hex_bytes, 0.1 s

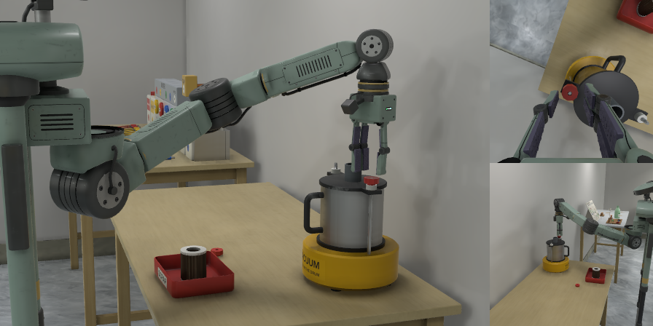R 264 276 1454, 0 100 0, -64 0 77, 44. Base. Camera 557, 0 19 98, 100 0 0

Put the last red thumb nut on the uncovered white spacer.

85D8A77E8800800800A24800800800
